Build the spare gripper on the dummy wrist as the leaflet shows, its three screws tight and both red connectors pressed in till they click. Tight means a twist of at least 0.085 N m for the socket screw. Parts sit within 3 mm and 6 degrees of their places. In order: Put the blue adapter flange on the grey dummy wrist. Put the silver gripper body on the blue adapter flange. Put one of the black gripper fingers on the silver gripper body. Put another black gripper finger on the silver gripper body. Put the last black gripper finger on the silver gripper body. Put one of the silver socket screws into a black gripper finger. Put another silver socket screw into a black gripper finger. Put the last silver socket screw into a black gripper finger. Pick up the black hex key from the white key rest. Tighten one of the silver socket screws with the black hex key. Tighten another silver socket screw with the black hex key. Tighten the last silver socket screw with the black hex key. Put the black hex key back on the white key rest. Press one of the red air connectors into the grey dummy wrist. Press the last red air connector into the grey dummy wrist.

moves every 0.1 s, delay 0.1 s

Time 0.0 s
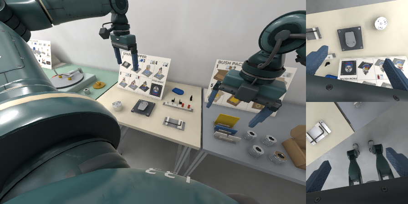C541 R558563308500600499576499435110e601518247 L467548372499600500425499566110e411504323 E541541

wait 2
L500500500500501499500
L501501499500502499500
L501501498499503498500
L502502497499504497500
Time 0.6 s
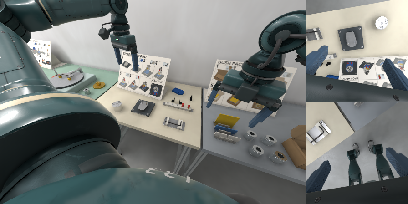C541 R558563308500600499576499435110e601518247 L468549372500600500426500567110e411504323 E541541

L502502497499505496500e494512503
L503503496499506496500
L503503495498507495500
L504503494498509494500e492520503
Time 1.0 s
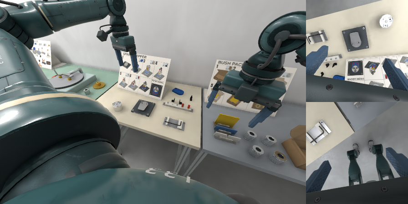C541 R558563308500600499576499435110e601518247 L469550371506600498432505573110e409509324 E541541

L504503493499510492500e491525504
L505503493499511491500e491527504
L506503493499512491500e493526504
L507503492500513491500e494529504
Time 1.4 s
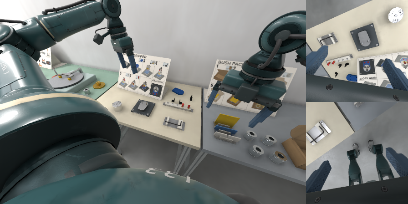C541 R558563308500600499576499435110e601518247 L470551368517598495445514582110e405518325 E541541

L507503491500514489500
L507502491501514488500
L509501491502515487500
L515503498507511487500
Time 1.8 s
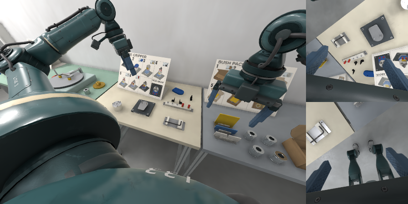C541 R558563308500600499576499435110e601518247 L473552365529595491462520590110e403531327 E541541

L523504515513500489500
L527503531518487491500
L526499538520481493500
L524494540521481491500
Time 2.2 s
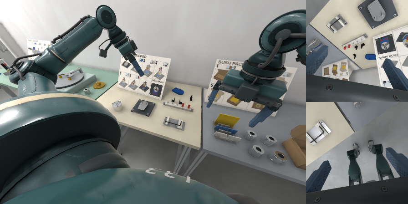C541 R558563308500600499576499435110e601518247 L482553372544589511463507593110e403540328 E541541

L523489539522483489500
L523484535522486487500e498493499
L523479530523489486500e498487497
L524473524524493484500e496488495
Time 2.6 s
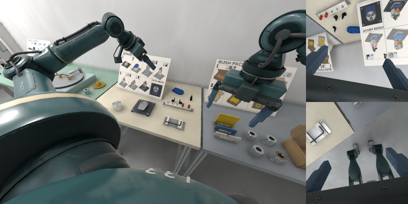C541 R558563308501600499576499435110e601518247 L492548387550572547443487581110e403536328 E541541

L526472514523498483500e497489495
L527468506522503482500e496490494
L528461500523508480500e497493495
L528451497525512479500e499502499
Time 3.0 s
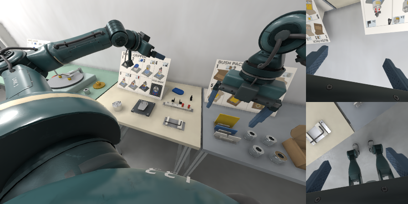C541 R558563308500600499576499435110e601518247 L502536392564539566437476574110e401532326 E541541

L525443493527515478500e501510503
L523441485528518479500
L521443475529521481500
L519451464528522485500
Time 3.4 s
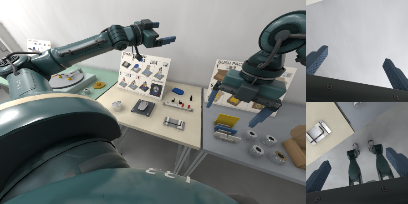C541 R558563308500600499576499435110e601518247 L513513388583493555446464576110e401535326 E541541

L517460455528524488500
L514470448528525491500
L512482442528527494500e510511510
Re500499499 L510494439528528498500e511508510
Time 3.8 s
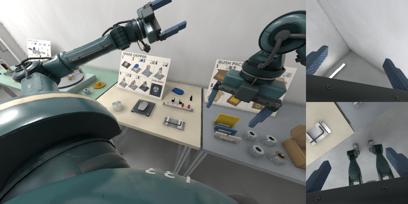C541 R558563308500600499576499435110e601518247 L519497368592464515465440572110e404541329 E541541

L507507438528528501500e512506511
L504518439528528505500e513505512
L501529444527527509500e514504511
L496538450526526512500e514502511
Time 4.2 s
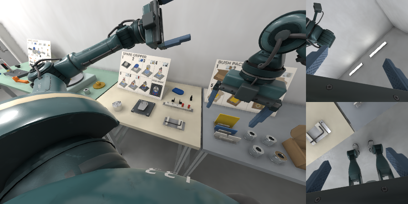C541 R558563308500600499576499435110e601517247 L522501343589472464494414551110e409543334 E541541

L492545457526525515500e515500511
L488549466526524517500e515499511
L485552475525522519500e516497511
L485552482527520519500e516495511
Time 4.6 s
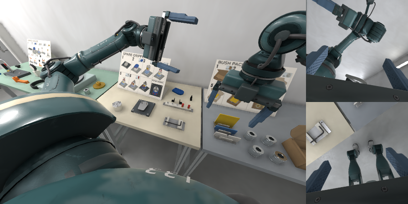C541 R558563308500600499576499435110e601518247 L519521327572510432527405513110e415544338 E541541

L489545487530519515500e519492512
Re500498499 L495535490530518509500e521489512
L499528493528517505500e520487510
Re500504501 L499524497527516504500e518485508
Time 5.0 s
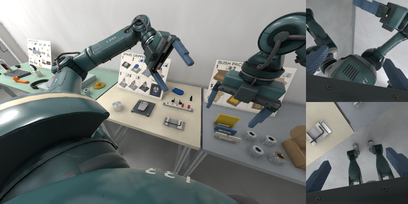C541 R558563308501600499576499435110e601517247 L515538321548552429541416466110e422540342 E541541

L498520501526515504500e515481506
L497517505525514504500e515483505
L497514508524513505500e514482504
L496512510522512506500e513483503
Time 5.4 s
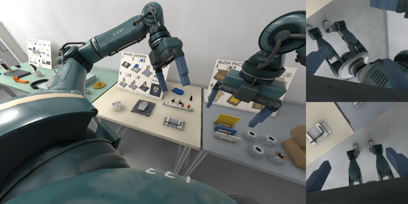C541 R558563308501600499576499435110e601518247 L514546322530578445535437430110e429533345 E541541

L495508512521511506500e511481501
L495505513520510506500e509481500
L495503513518508505500e508483499
L495501513517507505500e507483498
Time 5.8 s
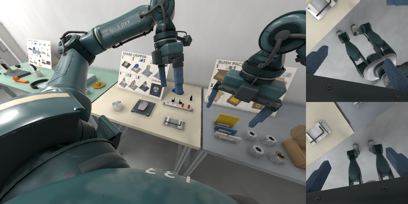C541 R558563308500600499576499435110e601518247 L512550327516593468526465410110e434526346 E541541

L495500513515507506500e507484498
L496498512513506505500e507486498
L496498511512505505500e505488498
L496497510510504504500e504490498
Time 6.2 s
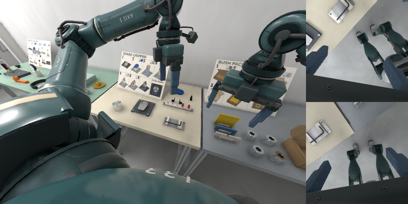C541 R558563308500600499576499435110e601518247 L511550332506599487520486403110e437519345 E541541

L497497508508503504500e503491498
L497497506507502503500e502492498
L498498505505501502500
L499498503503501501500
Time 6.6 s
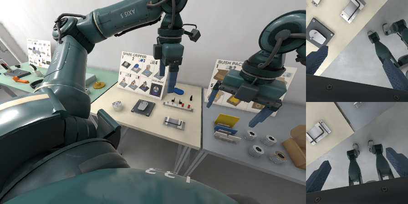C541 R558563308500600499576499435110e601518247 L509548335501600498516498401110e438515344 E541541

hold
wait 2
B501501502
B503504506
B507509512
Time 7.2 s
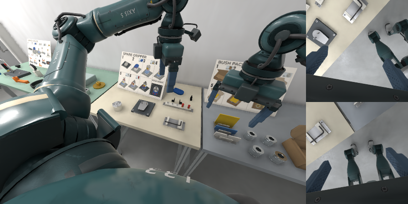C541 R558563308500600499576499435110e601518247 L509548336500600500515500401110e439515344 E541541

B510514518
L499501502 B513519523
B516523529
B519527534
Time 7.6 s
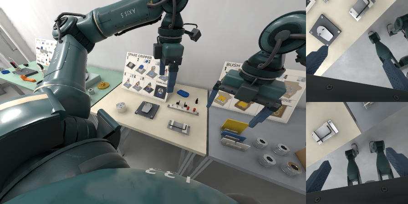C541 R558563308500600499576499435110e601518247 L509548336500600500515500401110e438515344 E541541

B521530538
B523533542
B524535546
B525537548
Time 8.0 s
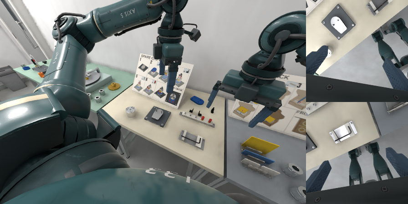C541 R558563308500600499576499435110e601518247 L509548336500600500515500401110e438515344 E541541

B526539550
B527541551
B528541552
B527540551
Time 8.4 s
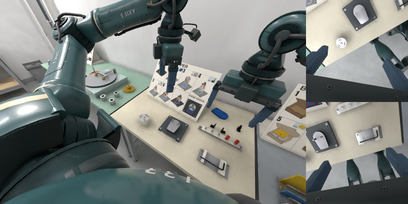C541 R558563308500600499576499435110e600518247 L509548336500600500515500401110e438515344 E541541

B526539550
B525538548
B525536546
B523533542
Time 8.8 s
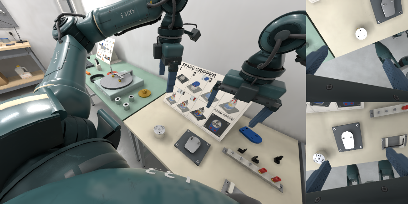C541 R558563308500600499576499435110e601518247 L509548336500600500515500401110e438515344 E541541

B521530539
B518527535
B516523530
B513518524
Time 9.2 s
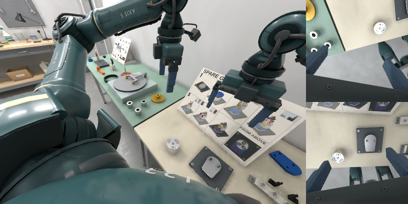C541 R558563308501600499576499435110e601518247 L509548336500600500515500401110e438515344 E541541

B510514518
B507509512
B504505506
hold
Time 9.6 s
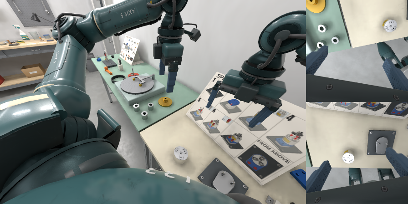C541 R558563308501600499576499435110e601518247 L509548336500600500515500401110e438515344 E541541

hold
hold
hold
hold
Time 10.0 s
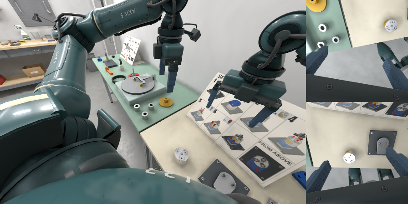C541 R558563308500600499576499435110e601518247 L509548336500600500515500401110e438515344 E541541

E490502
E465506
E431511
E400516
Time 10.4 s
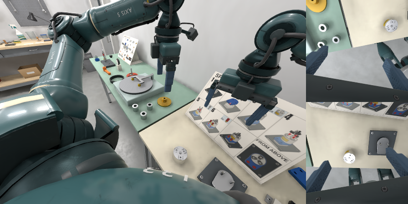C542 R555563310500600499578499438110e600518251 L505548336500600500519500402110e434515342 E539542

E382519
E381519
E399516
E433511
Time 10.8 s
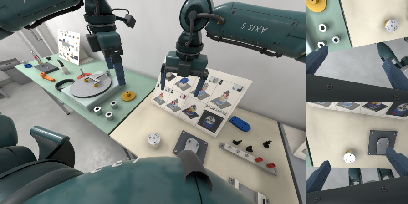C546 R515562328501600500597499477110e582517294 L459547330500600500560500420110e393514304 E513546

hold
hold
hold
hold
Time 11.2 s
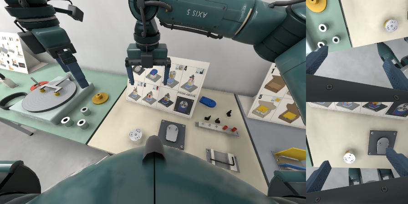C548 R493561329501600500600499500110e566516312 L438546319500600500576500435110e380513279 E500548

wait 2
R501496500
R503493500500502500478
R513495501500508500500
R524501501500514500500
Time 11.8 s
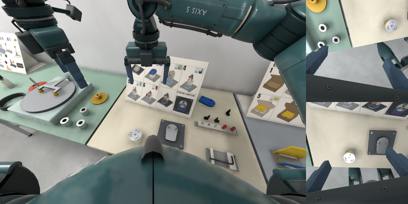C548 R494560329501600500600499500105e566515312 L438546319500600500577500436110e379513278 E500548

R538511499500521500500
R548520495500526500500
R554524490500527500500
R555524485500526500500
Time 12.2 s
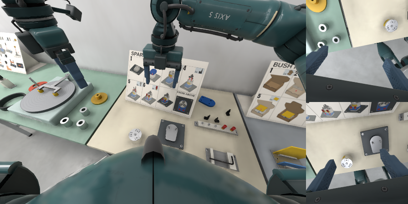C548 R508563329501600500596499472088e580517309 L438546319500600500577500436110e379513278 E500548

R554522482500524500500e552509473
R553521480500524500500
R553520479499523500500
R552521479499523500500
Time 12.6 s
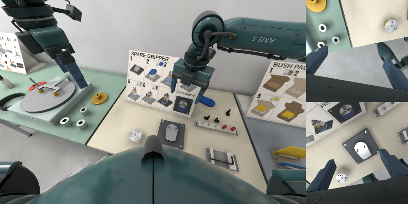C548 R528572323500600500582500443088e602522298 L438546319500600500577500436110e379513278 E500548

R553521479500523499500
R553521480500524499500
R553522482500525500500
R554524486499526500500
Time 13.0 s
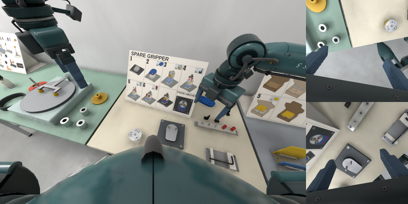C548 R553582313500600501555500416088e620529280 L438546319500600500577500436110e379513278 E500548

R554525493499527500500
R552527501500529499500
R548528513500531499500
R541527525500532500500
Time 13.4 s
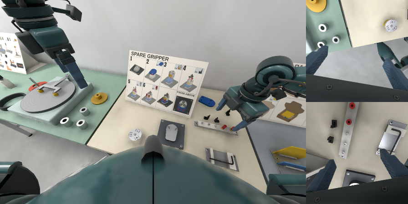C548 R575592310500600500517500402088e630536259 L438546319500600500577500436110e379513279 E500548

R531526539500530500500e496501513
R521524549500527500500e490499531
R510521555500524500500e485500543
R503518558501521499500e480502548
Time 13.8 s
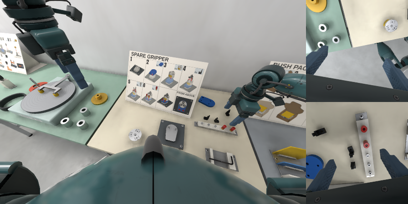C548 R589604324500600499474499403088e629538262 L438547319500600500577500436110e379513279 E500548

R496515561501517499500e475502550
R493513561501515500500
R490513557501513500500
R489512551501511500500
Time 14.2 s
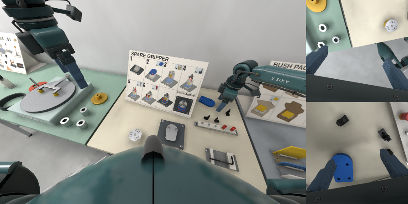C548 R589611348500600499449499414088e620539282 L438546319500600500577500436110e379513278 E500548

R491510535501507500500
R494507520501504500500
R497504509
hold
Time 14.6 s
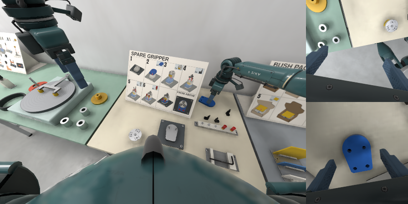C548 R586615363500600499439499421088e609542294 L438546319500600500577500436110e379513278 E500548

R498500501
hold
hold
hold
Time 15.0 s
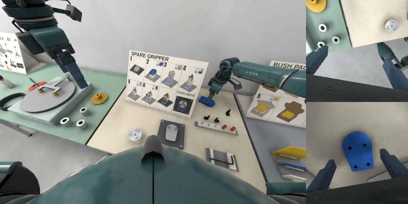C548 R586616364500600500439500421088e609542295 L438546319500600500577500436110e379513279 E500548

R499504500
R499509499
R499517498
R499520498
R499518499501499501500
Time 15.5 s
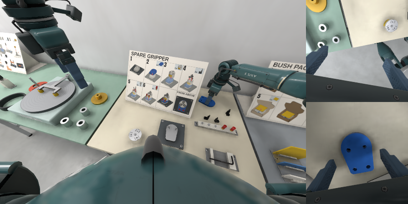C548 R585619364500600500439500421088e608544295 L438546319500600500577500436110e379513279 E500548

R500512500
R500506500500500500500
hold
R500500500
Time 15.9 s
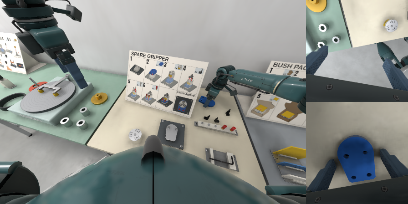C548 R585625364499600500439500420088e608547295 L438546319500600500577500436110e379513279 E500548

hold
R500500500500500500461
R500500500
hold
hold
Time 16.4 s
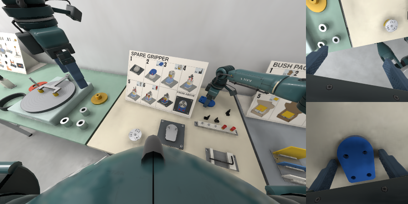C548 R585625364500600500439500421078e608547295 L438546319500600500577500436110e379513278 E500548

hold
hold
R500499500
R500496499
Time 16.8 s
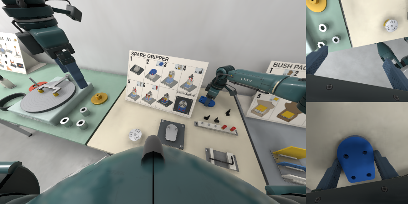C548 R585625364500600500439500421063e608547295 L438546319500600500577500436110e379513278 E500548

R501490497500498500500
R505484489500492500500
R509480479500485500500
R511479466500476500500
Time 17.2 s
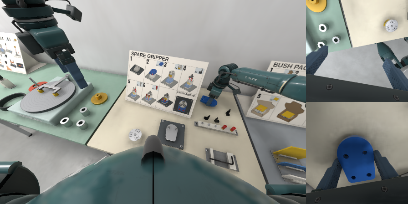C548 R587621360500600500446500416063e610545293 L438547318500600500577500436110e379513278 E500548

R510481457500469500500
R503485455500466500500e526489464
R495488456500465500500e520491468
R485491459499465500500
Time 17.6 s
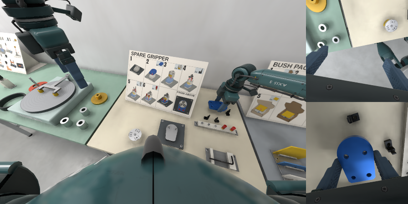C548 R589613343500600501487501401063e621540279 L438546319500600500577500436110e379513279 E500548

R477493461499465499500
R468494464499465499500
R460495467499465500500
R454495471499468500500
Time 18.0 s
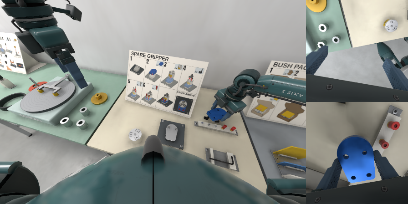C548 R579610327500600501537500407063e626539271 L438546319500600500577500436110e379513279 E500548

R449495475500470500500
R446495479500472500500e485497528
R445495481499474500500e479496535
R445496484499476500500e473496538
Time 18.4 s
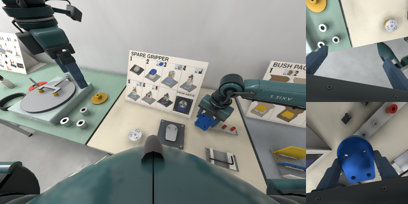C548 R558609317501600500572500431063e622539278 L438547319500600500577500436110e379513279 E500548

R444496486500477501500e468499540
R443496488500479501500e461499541
R443497489500480501500e457498540
R450500492500483500500
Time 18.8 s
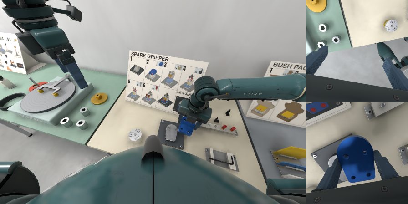C548 R534607311500600500591500458063e609537294 L438546319500600500577500436110e379513279 E500548

R460502494500487500500
R476505496500492500500
R489506498500496501500
R497504500
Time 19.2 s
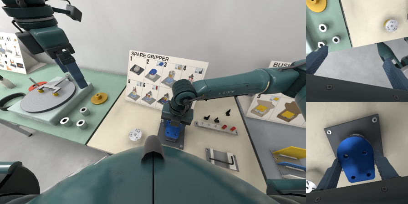C548 R520608309501600500596499474063e594538306 L438546319500600500577500436110e379513278 E500548

hold
hold
hold
R501501499
R502502499499500500500
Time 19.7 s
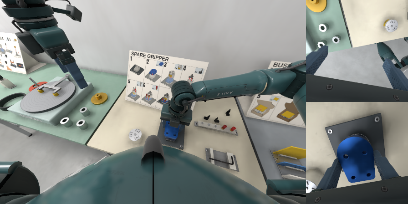C548 R520609309500600500597500474063e594539306 L438546319500600500577500436110e379513278 E500548

R503504499
R503505499
R501507499500500501500
R500509500
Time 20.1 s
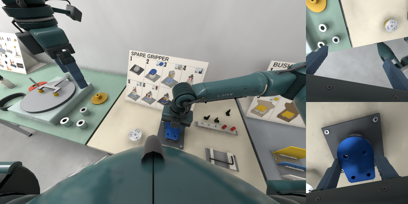C548 R521611309500600499597500474063e595540305 L438546319500600500577500436110e379513278 E500548

R500511500
R501513500
R501511500
R501508500
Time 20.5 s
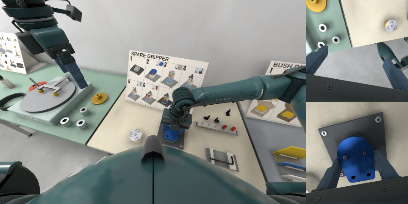C548 R521616308499600499597501474063e595543305 L438546319500600500577500436110e379513278 E500548

R501504500
hold
hold
R501501500500500500517
hold
